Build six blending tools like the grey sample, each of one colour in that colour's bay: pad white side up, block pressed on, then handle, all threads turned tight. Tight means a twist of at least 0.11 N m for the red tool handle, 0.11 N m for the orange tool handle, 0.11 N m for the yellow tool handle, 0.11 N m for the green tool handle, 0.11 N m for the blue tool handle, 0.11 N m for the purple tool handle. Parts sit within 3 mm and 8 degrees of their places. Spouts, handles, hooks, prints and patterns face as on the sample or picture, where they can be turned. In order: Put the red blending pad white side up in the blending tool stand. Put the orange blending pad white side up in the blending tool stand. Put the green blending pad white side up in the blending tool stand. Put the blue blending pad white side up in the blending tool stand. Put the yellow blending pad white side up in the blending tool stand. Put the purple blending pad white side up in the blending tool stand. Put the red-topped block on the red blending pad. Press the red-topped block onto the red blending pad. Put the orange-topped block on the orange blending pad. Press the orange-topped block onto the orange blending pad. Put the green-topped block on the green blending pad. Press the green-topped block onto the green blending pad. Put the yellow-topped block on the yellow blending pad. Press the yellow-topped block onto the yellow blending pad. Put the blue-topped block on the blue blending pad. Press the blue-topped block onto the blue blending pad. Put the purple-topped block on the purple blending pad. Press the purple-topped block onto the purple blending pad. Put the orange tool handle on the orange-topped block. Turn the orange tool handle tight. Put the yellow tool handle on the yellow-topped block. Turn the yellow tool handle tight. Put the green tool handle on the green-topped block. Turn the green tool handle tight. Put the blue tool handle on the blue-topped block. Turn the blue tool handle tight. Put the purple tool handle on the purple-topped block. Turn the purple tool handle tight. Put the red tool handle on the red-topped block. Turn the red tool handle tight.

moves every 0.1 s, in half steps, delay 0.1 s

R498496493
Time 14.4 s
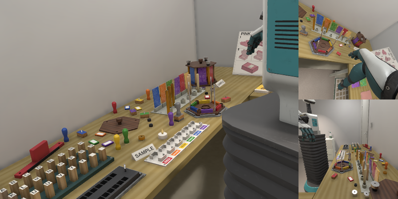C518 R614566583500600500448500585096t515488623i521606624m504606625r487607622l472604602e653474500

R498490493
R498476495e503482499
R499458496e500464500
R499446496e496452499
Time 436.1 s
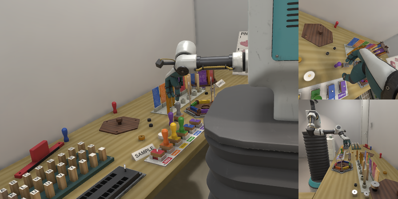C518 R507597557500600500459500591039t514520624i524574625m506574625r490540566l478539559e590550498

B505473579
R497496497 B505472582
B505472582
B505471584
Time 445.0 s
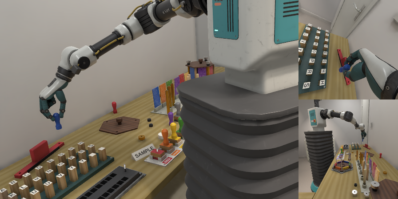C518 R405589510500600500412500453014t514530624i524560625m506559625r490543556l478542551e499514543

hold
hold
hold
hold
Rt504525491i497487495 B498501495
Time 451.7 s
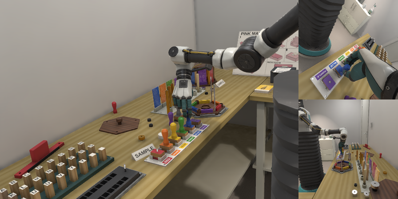C518 R527612541500600500478500402014t515530624i524560625m506559625r490543556l478542551e580550507

hold
hold
R501498498503538499500
R501498498503578499500
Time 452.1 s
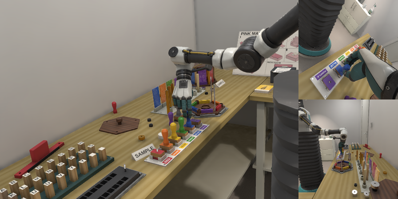C518 R527612541500600501470501405014t515530624i524560625m506559625r490543556l478542551e583552508

R505498498500600500500t502525491i497486495
R503496497499604502500
R501496496499606502500
R499498496499604502500
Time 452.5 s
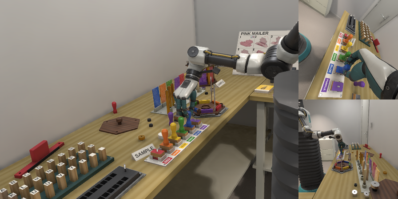C518 R527612541501600500414501449015t514530624i523560625m506559625r490543556l478542551e608561507

R499498497500602500500
R499498497500602500500
R501498498502602501500
R501498498502600501500
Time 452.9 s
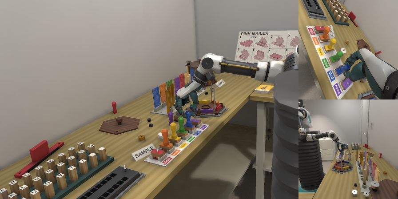C518 R527612541501600499402501519015t514530624i523560625m506559625r490543556l478542551e619569497

R501498498502602501500
R501498498503608499500
R500498500501612498500
R498498499501616498500
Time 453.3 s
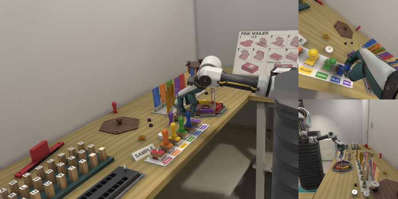C518 R527612541500600499434500575015t514530624i523560625m506559625r490543556l478542551e613575484

R501498498501616498500
R501498498501616498500
R501498498501616498500
R501498498501616498500
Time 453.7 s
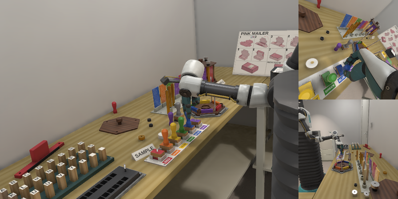C518 R527612542499600499510501599015t514530624i523560625m506559625r490543556l478542551e595575474

R501498498501616498500
R501498496501616498500
R501498496499614497500
R501498496499610497500
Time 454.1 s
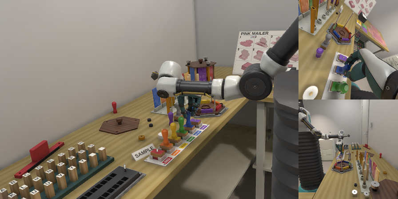C518 R527612542499600500580501560015t514530624i523560625m506559625r490543556l478542551e575565478

R501496498499606497500
R501496496499582497500
R503496497500546500500
hold
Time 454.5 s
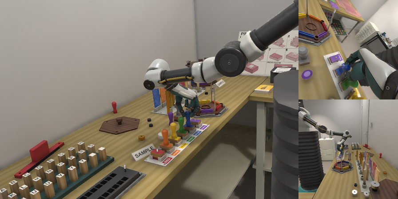C518 R527612542500600500600500497015t514530624i523560625m506559625r490543556l478542551e559547489

Rt505525491
hold
hold
hold
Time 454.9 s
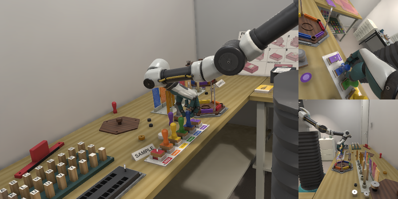C518 R528612541500600500600500496015t514530624i523560625m506559625r490543556l478542551e559547489

R499498497
hold
R501498498
hold
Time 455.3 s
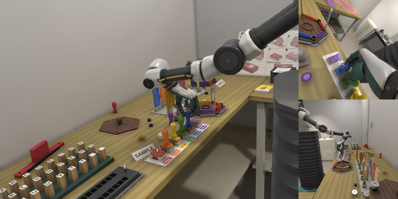C518 R527612542500600500600500496015t514530624i523560625m506559625r490543556l478542551e559546489

hold
R501498498500502500500t502514496i499492497m500494498
R501496498500498500500t500501500i500499500m500499500
R501496498500466500500t500498500i500502500m500502500
R501498496500428500500t500496500i500504500m500504500
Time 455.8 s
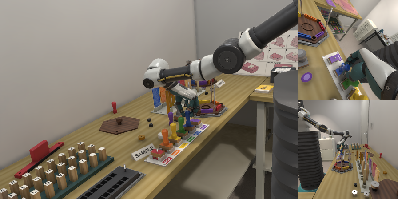C518 R527612542500600500600500499017t514528625i523561626m506559625r490543556l478542551e560549488

R502500494500404500500t500493500i500510500m500511500r500499502l500499501
R502498494500394500500t500494500i500510500m500512500r500498504l500498504
R501496496500390500500t500498500i500506500m501507500r500497505l501497504
R503496497502388501500i500501500r500499506l501499505
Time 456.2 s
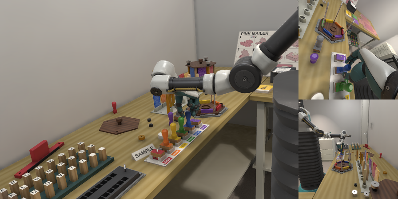C518 R527612541500600499578501563034t514522624i523571626m506570625r490542559l478540553e575566478

R503498499502388501500
R503498497500388500500m500499500r500501503l500500503
R501496498500388500500r500500502
R501496498500388500500r500500502l500500502
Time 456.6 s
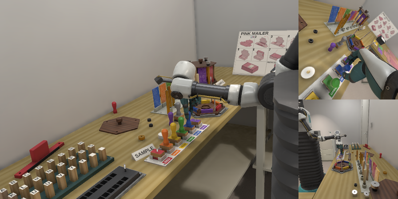C518 R527612542500600499508501600033t515523624i523571626m506571625r490541564l478539558e595575474

R501496498499388502500
R499498497499386502500r500499501l501500501
R499498497499392502500r500499501
R499498497499394502500
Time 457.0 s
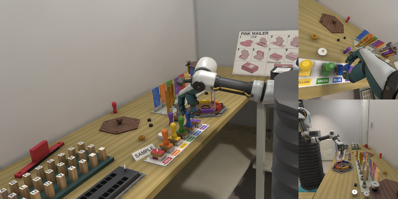C518 R527612541501600500433500574033t515523624i523571626m506570625r490541566l479539559e613575484

R501498498497396501500
R501498498498400499500
R501496498498404499500
R499496497497402501500
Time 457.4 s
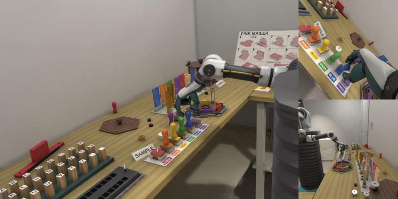C518 R527612541501600501400501509033t515523624i523571626m506570625r490540566l479539559e618567500

R498496499497402501500
R498496499498400499500
R498496499498400499500
R499494496498422499500
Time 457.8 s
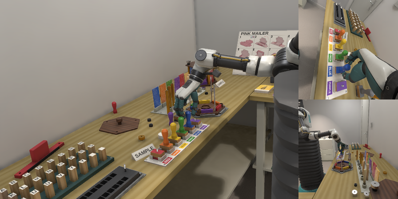C518 R527612542500600501418501443032t515523624i523571626m506570625r490540566l479539559e603560508

R499494496498462499500
hold
hold
hold
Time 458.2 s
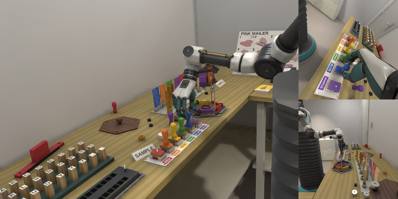C518 R527612541500600500436500424032t515523624i523571626m506570625r490540566l479539559e598558508

hold
Rt500505500i501494500m500495500
R501496498500502500500
R501496498500504500500t500505500i500494500m500495500
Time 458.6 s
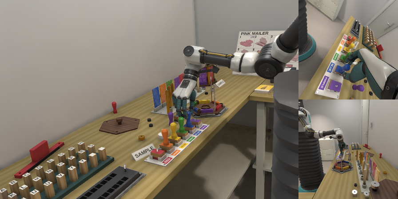C518 R527612541500600500435500424027t515525624i524568626m506568625r490540566l479539559e598558508

R501496496500504500500t500505500i500494500m500495500
R501496496500512500500t500505500i500494500m500495500
R503498499500538500500t501500500i500493500m500495500
R503500499500566500500t501499500i500499499m500495500
